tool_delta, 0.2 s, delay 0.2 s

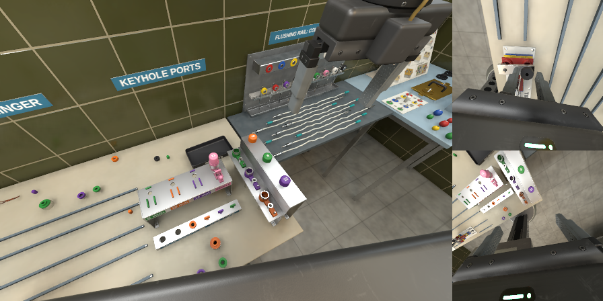R 164 168 228, 0 100 0, 99 0 14, 110. L -579 589 -122, 0 100 0, -26 0 97, 34. Base. Camera 691, 0 79 61, 100 0 0

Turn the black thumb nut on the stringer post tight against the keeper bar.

R500500500 L501499499500500399500 B500500500
